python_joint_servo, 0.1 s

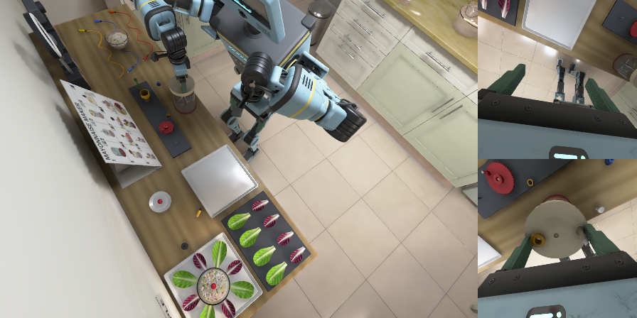R joints 142 39 -97 121 -70 88 -74, 401 -139 1022, 1 -1 -100, -43 -90 0, 95. L joints 158 48 -92 105 124 -109 62, 412 240 1183, 0 0 -100, 0 -100 0, 110. Torso joints 391. Base. Camera 774 469 1819, -34 -20 -92, -70 71 10
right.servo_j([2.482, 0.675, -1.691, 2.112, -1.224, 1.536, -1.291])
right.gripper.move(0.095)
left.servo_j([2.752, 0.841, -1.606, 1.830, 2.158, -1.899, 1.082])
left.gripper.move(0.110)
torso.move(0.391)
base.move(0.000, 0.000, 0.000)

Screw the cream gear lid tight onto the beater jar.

right.servo_j([2.477, 0.677, -1.692, 2.118, -1.231, 1.531, -1.291])
right.gripper.move(0.085)
